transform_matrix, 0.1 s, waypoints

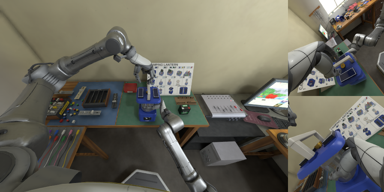R 568 46 179, 29 94 -20, 96 -29 -1, 88, tips 10 -1 134, 24 103 135, 6 103 135, -12 103 132. L 558 70 354, 0 0 -100, -14 99 0, 34, tips 14 -26 134, 25 -76 135, 6 -75 135, -11 -43 71. Base. Head 8 46. Camera 137 12 679, 69 10 -72, 14 -99 0
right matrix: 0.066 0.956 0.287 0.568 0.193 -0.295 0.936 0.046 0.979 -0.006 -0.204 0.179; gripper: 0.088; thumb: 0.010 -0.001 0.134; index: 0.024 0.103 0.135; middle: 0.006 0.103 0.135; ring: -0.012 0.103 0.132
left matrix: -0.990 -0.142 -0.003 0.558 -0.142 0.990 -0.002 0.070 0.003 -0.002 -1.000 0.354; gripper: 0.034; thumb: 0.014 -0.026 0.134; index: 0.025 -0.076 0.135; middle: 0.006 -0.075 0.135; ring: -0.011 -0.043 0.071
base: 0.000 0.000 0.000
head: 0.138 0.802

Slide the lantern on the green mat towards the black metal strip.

right matrix: 0.061 0.955 0.289 0.564 0.201 -0.295 0.934 0.069 0.978 0.001 -0.210 0.180; gripper: 0.074; thumb: 0.009 0.025 0.134; index: 0.024 0.089 0.137; middle: 0.007 0.096 0.135; ring: -0.011 0.100 0.132
left matrix: -0.989 -0.150 -0.001 0.557 -0.150 0.989 0.004 0.070 0.001 0.004 -1.000 0.355; thumb: 0.015 -0.025 0.134; index: 0.026 -0.075 0.135; ring: -0.011 -0.043 0.072
base: 0.000 0.001 0.000
head: 0.135 0.806
